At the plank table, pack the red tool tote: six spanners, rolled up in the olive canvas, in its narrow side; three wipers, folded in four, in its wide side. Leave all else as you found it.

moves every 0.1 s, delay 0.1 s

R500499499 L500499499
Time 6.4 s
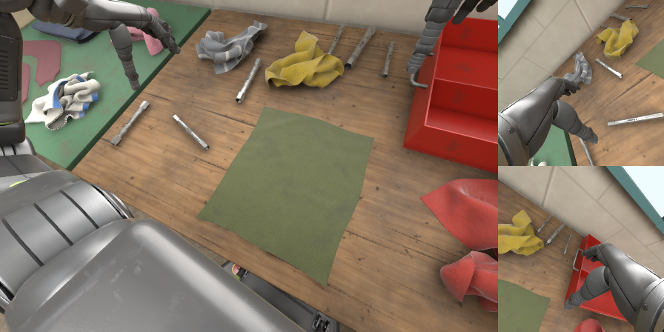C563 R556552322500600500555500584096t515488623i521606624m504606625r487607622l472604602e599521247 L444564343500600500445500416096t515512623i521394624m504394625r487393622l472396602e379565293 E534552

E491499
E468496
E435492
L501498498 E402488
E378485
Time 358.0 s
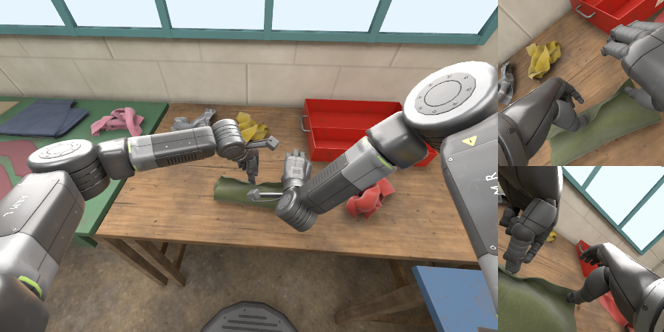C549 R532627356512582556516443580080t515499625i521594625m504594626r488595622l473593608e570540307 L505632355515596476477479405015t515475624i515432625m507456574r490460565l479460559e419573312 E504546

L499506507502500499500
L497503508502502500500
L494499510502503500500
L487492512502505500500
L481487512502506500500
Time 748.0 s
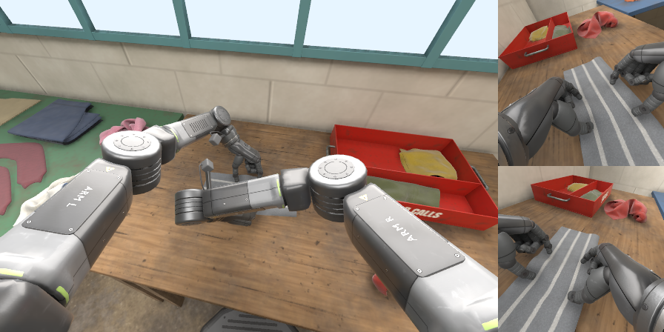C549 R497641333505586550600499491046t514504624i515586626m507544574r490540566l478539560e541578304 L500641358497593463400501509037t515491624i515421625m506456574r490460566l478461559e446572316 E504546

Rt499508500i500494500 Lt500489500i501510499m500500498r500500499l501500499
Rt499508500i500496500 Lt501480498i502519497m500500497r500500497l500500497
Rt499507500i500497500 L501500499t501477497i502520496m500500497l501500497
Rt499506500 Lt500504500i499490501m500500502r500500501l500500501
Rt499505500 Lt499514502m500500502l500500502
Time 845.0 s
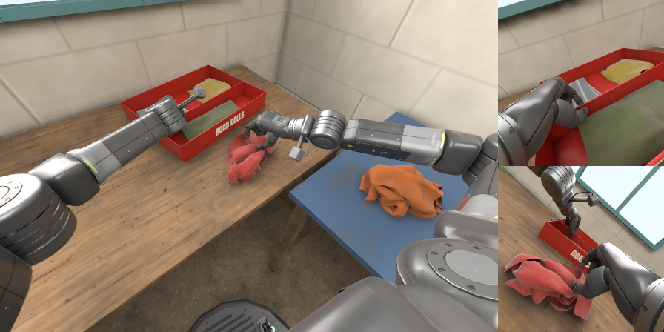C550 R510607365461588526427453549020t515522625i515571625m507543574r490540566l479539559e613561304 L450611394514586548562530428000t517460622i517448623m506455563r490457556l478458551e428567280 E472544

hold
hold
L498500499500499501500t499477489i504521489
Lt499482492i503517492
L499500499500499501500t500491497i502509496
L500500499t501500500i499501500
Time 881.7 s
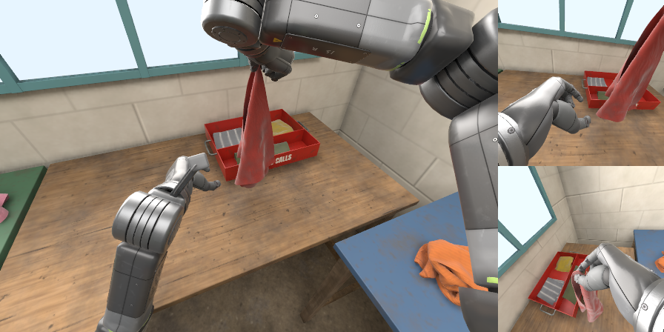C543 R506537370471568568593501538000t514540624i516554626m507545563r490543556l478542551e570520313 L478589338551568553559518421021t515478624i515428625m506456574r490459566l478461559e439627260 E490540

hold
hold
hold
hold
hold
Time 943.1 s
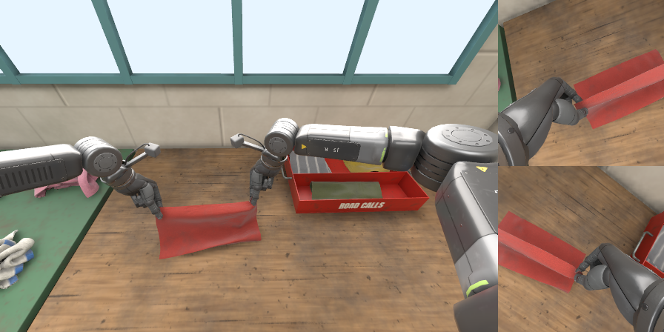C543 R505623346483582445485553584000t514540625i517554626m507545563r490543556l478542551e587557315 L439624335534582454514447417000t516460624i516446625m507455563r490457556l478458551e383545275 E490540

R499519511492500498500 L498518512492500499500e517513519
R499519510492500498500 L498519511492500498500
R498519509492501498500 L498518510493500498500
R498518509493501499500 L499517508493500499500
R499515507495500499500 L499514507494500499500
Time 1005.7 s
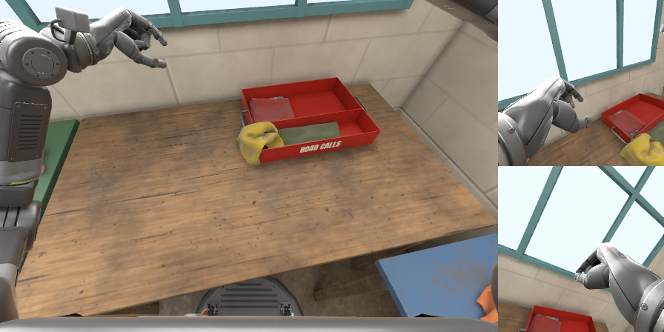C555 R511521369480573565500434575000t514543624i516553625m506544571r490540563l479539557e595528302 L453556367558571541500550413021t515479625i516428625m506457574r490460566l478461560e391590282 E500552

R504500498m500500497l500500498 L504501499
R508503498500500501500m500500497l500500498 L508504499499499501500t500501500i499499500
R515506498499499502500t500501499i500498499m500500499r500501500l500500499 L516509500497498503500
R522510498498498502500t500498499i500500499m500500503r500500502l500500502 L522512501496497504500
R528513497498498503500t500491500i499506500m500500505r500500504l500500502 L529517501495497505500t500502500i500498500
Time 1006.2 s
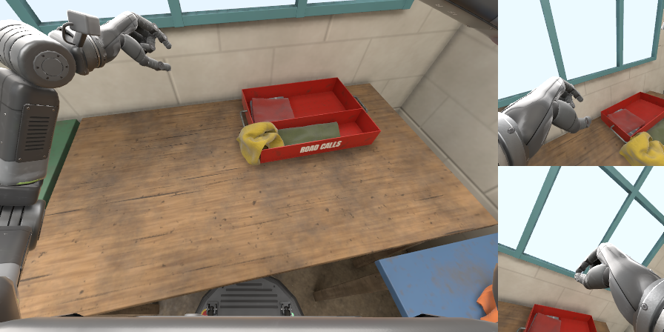C555 R514523369479573564501434575000t515542624i517554626m506544567r490540560l479540554e598530300 L456559367556572540501548412022t515479625i515427625m506457574r490460566l478461560e392591283 E500552

R533516497498498504500t500495500i499503501m500500505r500500504 L533521501494496506500t500501500i500499500
R534516497498498504500t500491501i498508501m500499503r500500502l500500502 L535522501494496507500t500502500i500498500
R534516497498498504500t500497500i499503500m500500502r500500502 L534522501494495507500i500499500
R533516496498498504500t500493500i499507500 L534523501494495506500t500503500i500498500
R533517496498497503500t500499500i500502500m500500501l500500501 L534523502494496506500t500501500i500499500
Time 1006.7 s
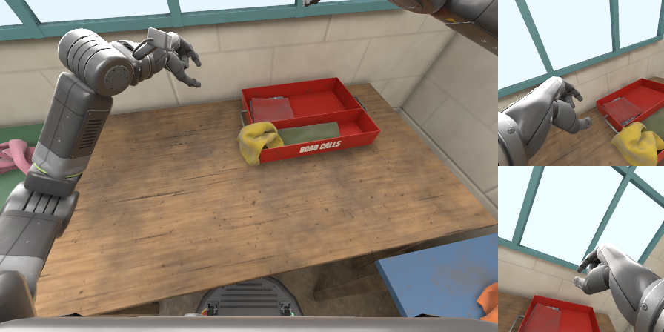C555 R530531368472574561502437578004t515533624i515560626m506543573r490540565l478540558e612538291 L471570368545582536502539408025t515481625i515425625m506457574r490460566l478461560e403593291 E500552

R533517497498497503500t501494500i500506500 L534523502494496506500t500503500i500498500
R534517497498498504500t501499500i500502500 L534523502494496507500t500501500i500499500
R533517497497498504500t500494500i499507500 L534523502494495507500t501503500i500497500
R532517497497498504500t500499500i500502500l501499501 L534523502493495506500t501501500i500499500
R530519497497498503500t500494500i500507500 L533523502494496506500t500503500i500498500
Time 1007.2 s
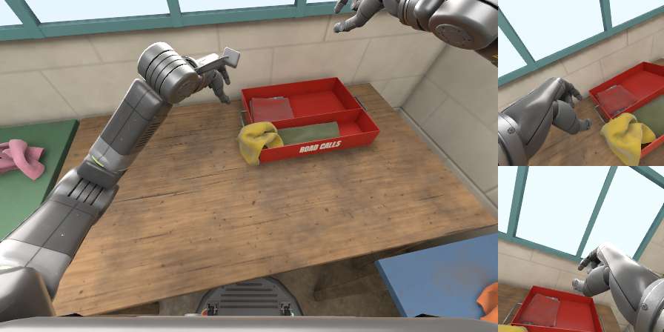C555 R547541366464574557503440580012t515528624i515566626m506544575r490540566l478540559e625546276 L488583369533590530506529405029t515484625i515423625m506457574r490460566l478461560e419594299 E500552

R527522496497498503500t500499500i500502500 L530523502494496506500t500501500
R522527495496498503500t500495500i500505500 L526523503494497506500t500502500i500498500
R517533494496498503500t500497500 L522522504494497505500
R512537493495498503500 L518522504495498504500
R510539493494498503500 L514521505495499503500e516497503
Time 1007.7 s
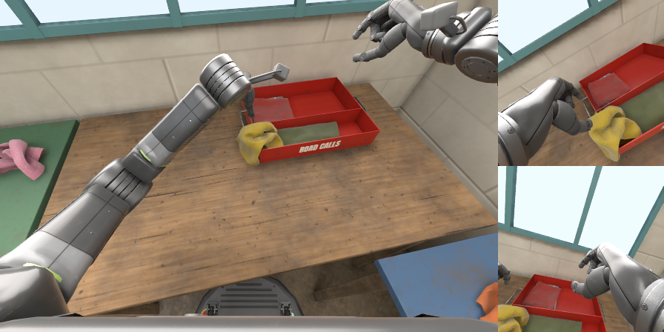C555 R560554364458575551503446584021t515523624i516573626m506544575r490540566l479539559e631551263 L503596371521596521509519402033t515486625i515420625m506457574r490460566l478461560e434594304 E500552

R509539493494499503500 L512521506495500503500e513497503
R510539493494499502500 L511520506495500503500
R509536493495498502500 L510519505495499503500
R507529494496499502500 L509515504496499502500
R505521496497499501500 L507512503497500501500
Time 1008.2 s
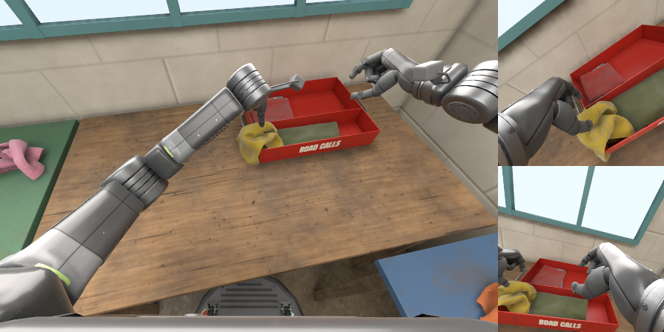C555 R565575361453578542503454589022t515522624i516574626m506544574r490540566l479539559e634554256 L510607374515598512510510401033t515487625i515420625m506457574r490460566l478461560e442593305 E500552

R502512497498499501500 L504508502498500501500
R500505498499500500500
L500500499
hold
hold
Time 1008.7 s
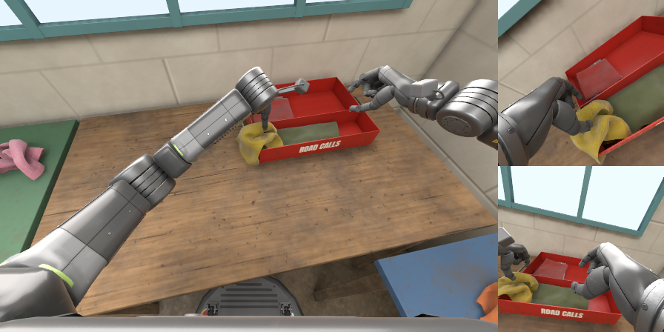C555 R567582359451578539504458590022t515522624i516574626m506544574r490540566l479539559e634555254 L512611375513599509510507401033t515487625i515420625m506457574r490460566l478461560e445593305 E500552

hold
L499501499
L499503499t500499500i500501500
L498506500
L498509500
L498512500t500495500i500505500r500500499l500500499
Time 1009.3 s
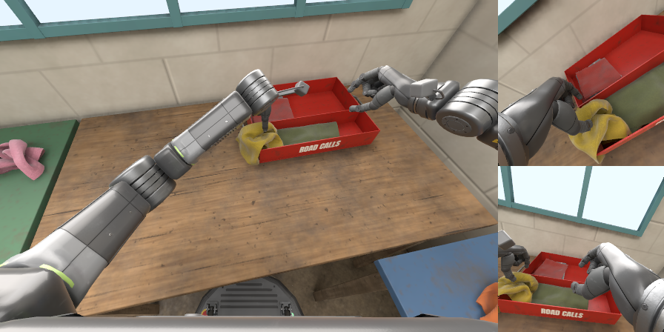C555 R567582360451578539503458590022t515522624i516574626m506544574r490540566l479539559e634555254 L512613375513599508510507401032t515486625i515420625m506457574r490460566l478461560e445593304 E500552

L499514500t500498500i500502500r499500500l501500500
R499499499 L499513499t500494499i500505499
L499511499t500498500i500502500r500500501
L498507499t500496500i500505500r501500500
L498504500t500501500i500500501
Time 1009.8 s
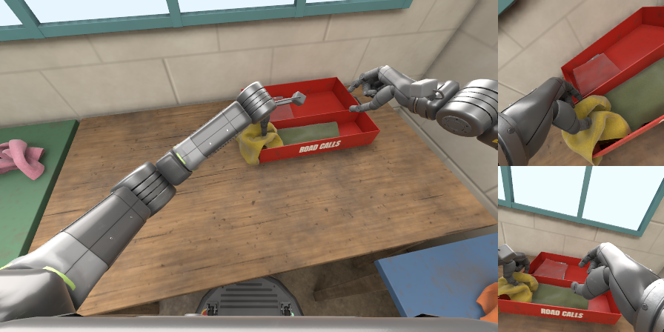C555 R567582360451578539503458590022t515522624i516574626m506544574r490540566l479539559e634555254 L512620375513599509510507401025t515481624i515425625m506457574r490460566l479461560e445596302 E500552

L499501500i500499500
hold
Lr499500500
Lt500497500i500503500
Lt500495500i500505500
L499499499t500498500i500502500
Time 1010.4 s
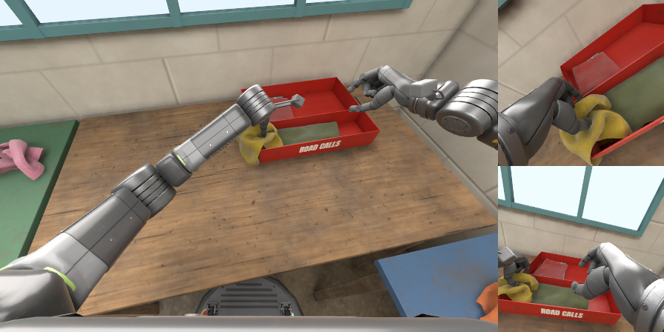C555 R567582360451578539503458590022t515522624i516574626m506544574r490540566l479539559e634555254 L512621375513599509510507401025t515481624i515425625m506457574r490460566l479461560e445597302 E500552

Lt500494499i500506499
Lt500499500i500502500
Lt500497500i500504500
L499499499t501490498i501511498m500500498r500499498l500500498
Lt501481495i502520494m501500497r500500497
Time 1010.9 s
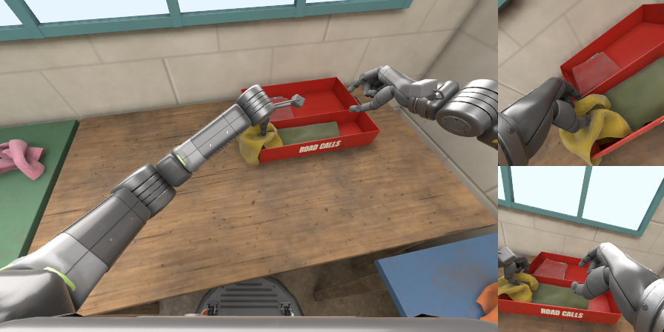C555 R567582360451578539503458590022t515522624i516574626m506544574r490540566l479539559e634555254 L512622375513599509510507401017t515476624i516430625m506457574r490460566l479461560e445597302 E500552

Lt501482495i502518494m501500497l501500497
Lt501488497m500500497r500500497
L499499499i501506499m500500497r500500497l501500497
L499500499t500492498i501507498m500500497r500500497
Lt501491497i502509497m500500497r500500497l500500498
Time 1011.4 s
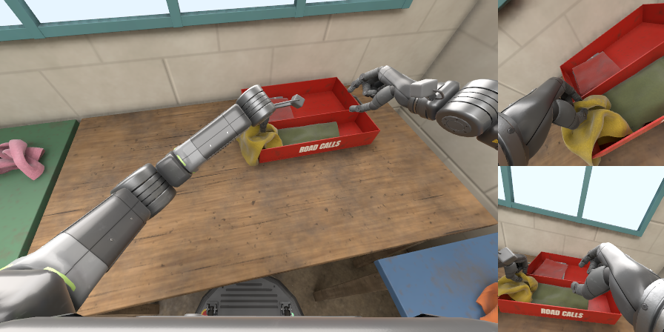C555 R567582360451578539503458590022t515522624i516574626m506544574r490540566l479539559e634555254 L512622375513599509510507401000t516461621i517446622m506457569r490460562l479461556e445597302 E500552

Lt501489496i502510496m500500497r500499497l500500498
Li502511496m500500497l500500498
Lt500488496i501512496m500500497r500499498l500499498
L499499499m500499498r500499498
Lt501486495i502513495l500499499
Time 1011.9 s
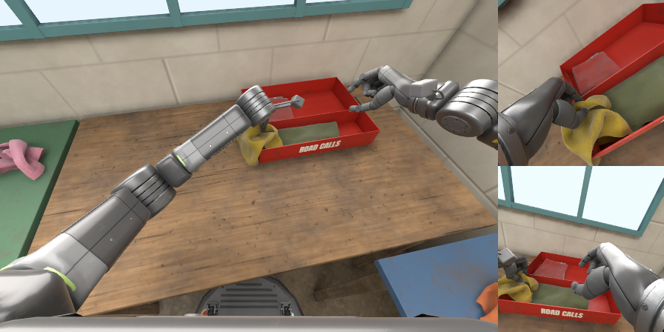C555 R567582360451578539503458590022t515522624i516574626m506544574r490540566l479539559e634555254 L512622375513599509510507401000t516461622i517447623m507457564r490459558l479460552e445597302 E500552

Lt501485495m500498499r500499499l500499499
Li502514495r500498499l500499499
Li502514494
L499499499t501484494i502515494
hold
Li503516493
Lt501483493r499500500
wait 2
L499497499
L499494498
L499489498501500500500
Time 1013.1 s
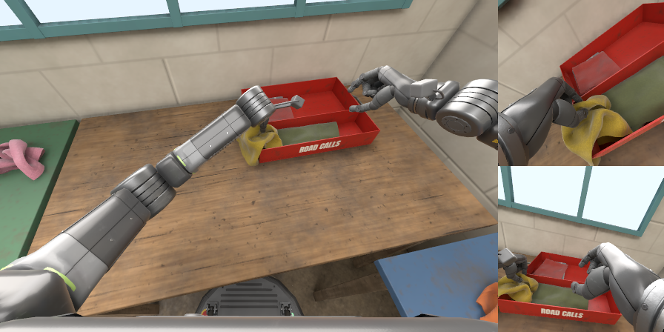C555 R567582360451578539503458590022t515522624i516574626m506544574r490540566l479539559e634555254 L512622375513599509510507401000t516461623i517447624m507455563r490457556l478459551e445597302 E500552

L498485497502500500500
L498482497503500500500
L498480496503500500500e496493504
L498477496504500500500
L497475496504500501500
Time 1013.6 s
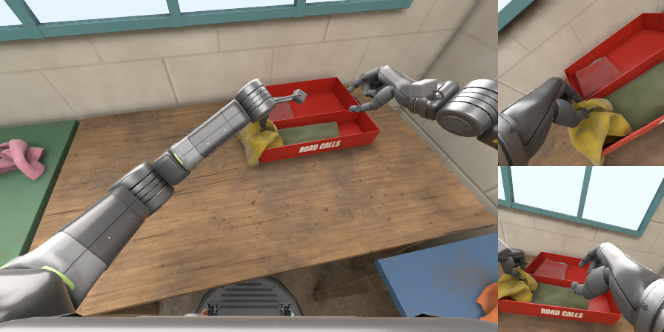C555 R567582360451578539503458590022t515522624i516574626m506544574r490540566l479539559e634555254 L512615374513598512510511401000t516461623i517447624m507455563r490457556l478459551e444596303 E500552

L497474496504500500500
L497472495504500500500
L497470495505499500500
L497469494506499500500
L496468494506499500500
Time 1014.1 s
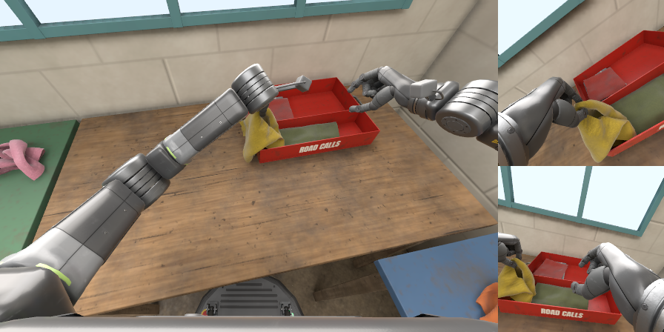C555 R567582360451578539503458590022t515522624i516574626m506544574r490540566l479539559e634555254 L510601373512597520511519402000t516461623i517447624m507455563r490457556l478459551e442592305 E500552

L496467494506500500500
L496467494506500500500e497488507
L496468494506499499500e497487507
L495468494506499500500
L494468494506499500500
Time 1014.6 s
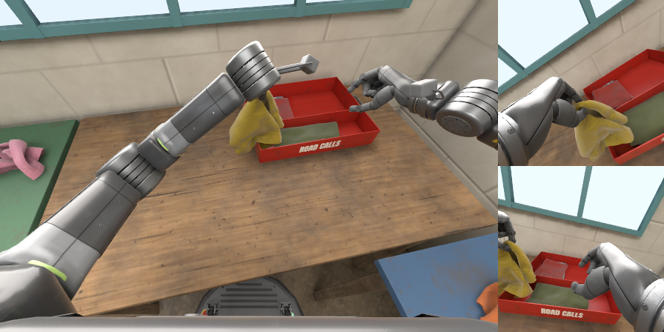C555 R567582360451578539503458591022t515522624i516574626m506544574r490540566l479539559e634555254 L509585370513594531512529405000t516461623i517447624m507455563r490457556l478459551e441587308 E500552

L494469494505499500500
L492469494505499500500
L491468493506499501500e491478508
L490469493506499501500e484468510
L490469493505499501500e481463510
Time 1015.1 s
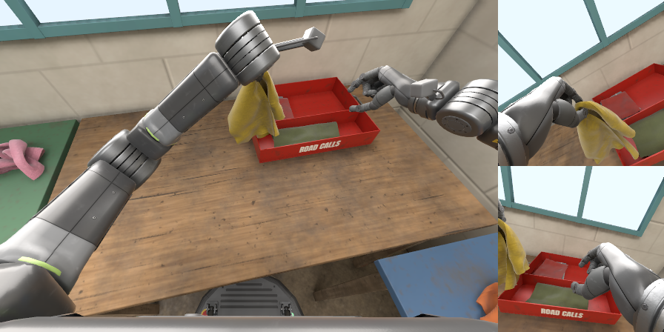C555 R567582360451578539503458590022t515522624i516574626m506544574r490540566l479539559e634555254 L506569368511591540513539409000t516461623i517447624m507455563r490457556l478459551e439579311 E500552

L489472492504498501500e482464507
L487475492504498501500e482469504
L484479492504499500500e481475501
L481486492503499500500e481486499
L478490491502499500500
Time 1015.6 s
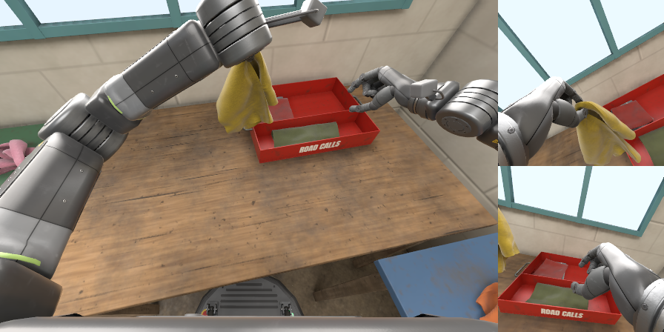C555 R567582360451578539503458590022t515522624i516574626m506544574r490540566l479539559e634555254 L500555365509587548515547413000t516461623i517447624m507455563r490457556l478459551e429563314 E500552

L477494491501499500500
L477496491501499500500
L478496491501498501500
L481496492
L486497494501499500500
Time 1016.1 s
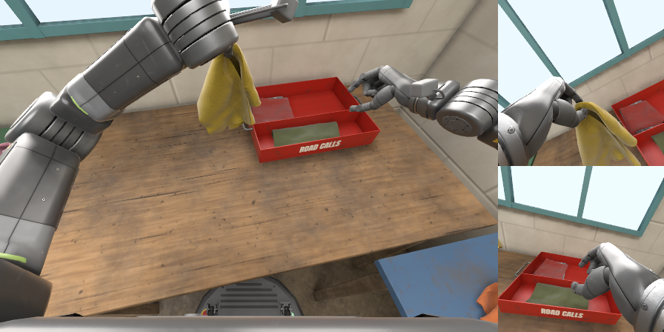C555 R567582360451578539503458590022t515522624i516574626m506544574r490540566l479539559e634555254 L489552361507586551517549415000t516461623i517447624m507455563r490457556l478459551e420562312 E500552

L491498497
L495498498
hold
hold
hold
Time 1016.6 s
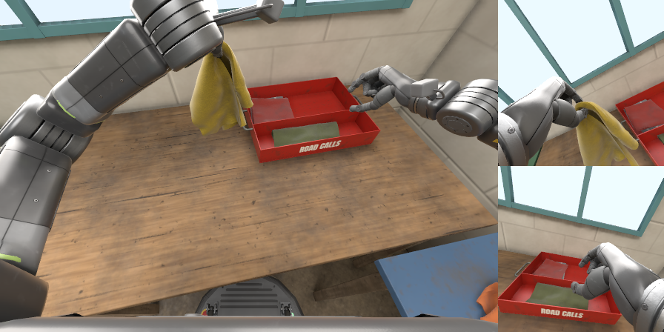C555 R567582360451578539503458590022t515522624i516574626m506544574r490540566l479539559e634555254 L485551360507585552518550415000t516461623i517447624m507455563r490457556l478459551e417562311 E500552

hold
hold
hold
hold
hold
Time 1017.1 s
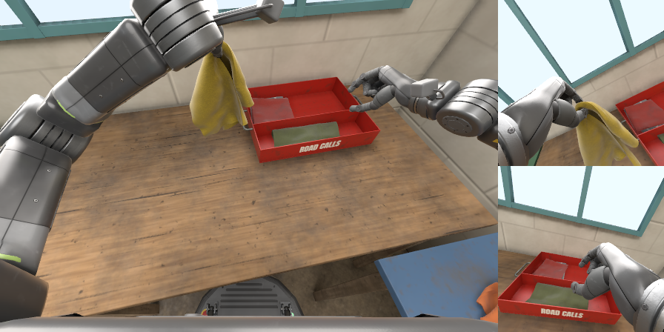C555 R567582360451578539503458590022t515522624i516574626m506544574r490540566l479539559e634555254 L485551360507585552518550415000t516461623i517447624m507455563r490457556l478459551e417562311 E500552

hold
hold
hold
hold
hold
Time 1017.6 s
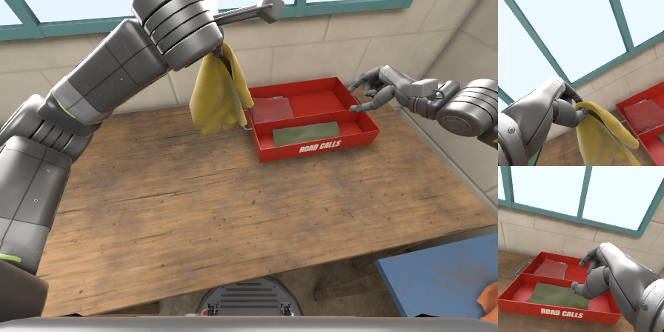C555 R567582360451578539503458590022t515522624i516574626m506544574r490540566l479539559e634555254 L485551360507585552518550415000t516461623i517447624m507455563r490457556l478459551e417562311 E500552

B500501506
B499502520
B498504537
B497507551
B497508560
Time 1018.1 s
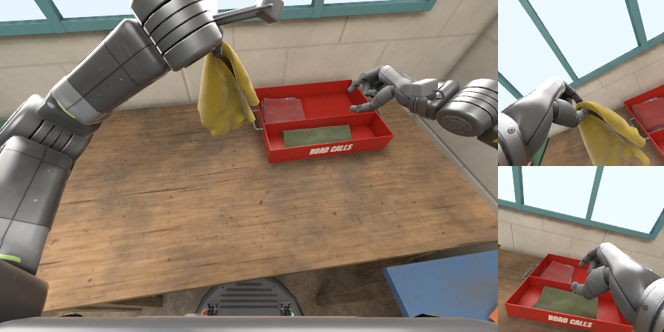C555 R567582360451578539504458590022t515522624i516574626m506544574r490540566l479539559e634555252 L484551360507585552518550415000t516461623i517447624m507455563r490457556l478459551e418562313 E500552

B497508566
B497508566
B497508561
B497506549
B498504536
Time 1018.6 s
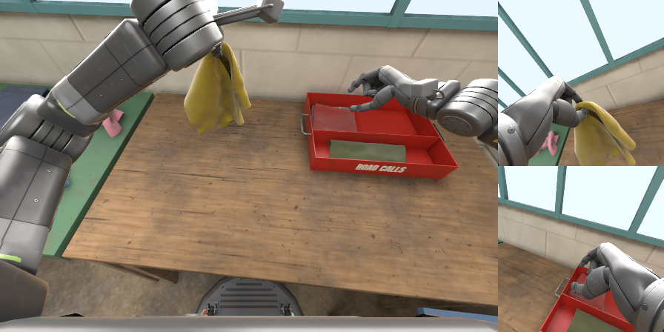C555 R567582359451578539503458590022t515522624i516574626m506544574r490540566l479539559e635555251 L485551360507585551518550415000t516461623i517447624m507455563r490457556l478459551e419562313 E500552

B499502519
hold
hold
hold
hold
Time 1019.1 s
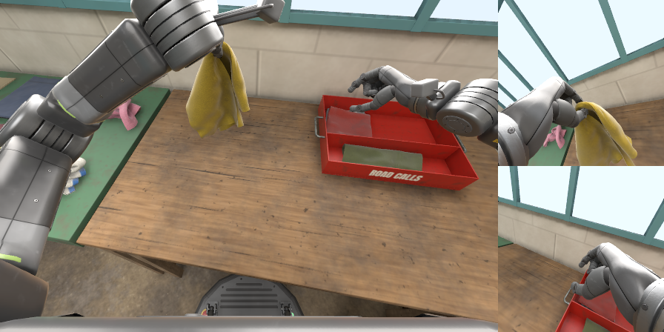C555 R567582360451578539504458590022t515522624i516574626m506544574r490540566l479539559e634555254 L485551360507585552518550415000t516461623i517447624m507455563r490457556l478459551e417562311 E500552

hold
hold
hold
hold
hold
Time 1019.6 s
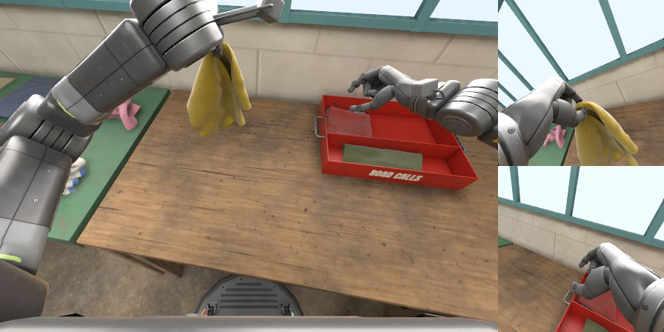C555 R567582360451578539503458590022t515522624i516574626m506544574r490540566l479539559e634555254 L485551360507585552518550415000t516461623i517447624m507455563r490457556l478459551e417562311 E500552

hold
hold
hold
hold
hold
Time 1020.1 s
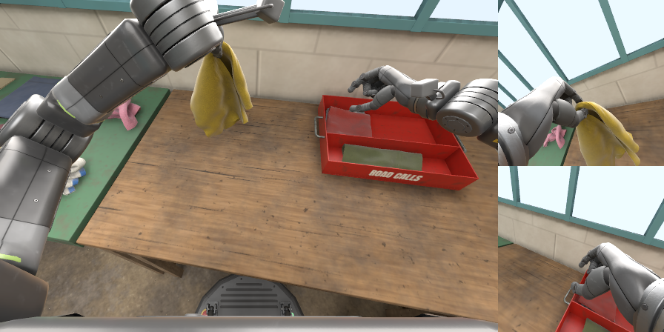C555 R567582360451578539503458590022t515522624i516574626m506544574r490540566l479539559e634555254 L485551360507585552518550415000t516461623i517447624m507455563r490457556l478459551e417562311 E500552

hold
hold
hold
hold
hold
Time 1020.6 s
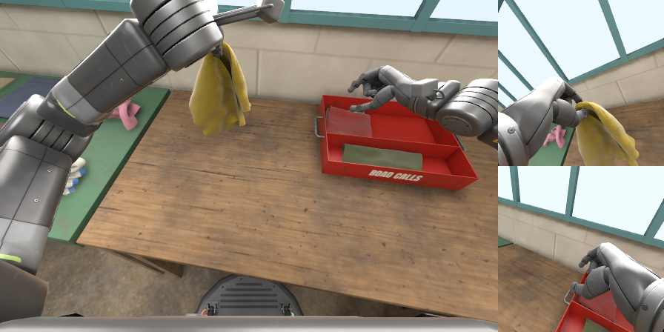C555 R567582360451578539503458590022t515522624i516574626m506544574r490540566l479539559e634555254 L485551360507585552518550415000t516461623i517447624m507455563r490457556l478459551e417562311 E500552

hold
hold
hold
hold
hold
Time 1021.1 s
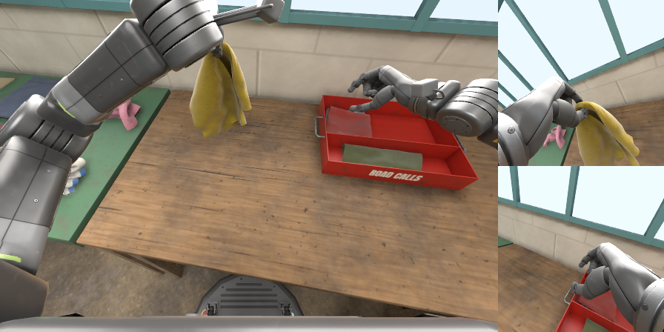C555 R567582360451578539503458590022t515522624i516574626m506544574r490540566l479539559e634555254 L485551360507585552518550415000t516461623i517447624m507455563r490457556l478459551e417562311 E500552

hold
hold
hold
hold
hold
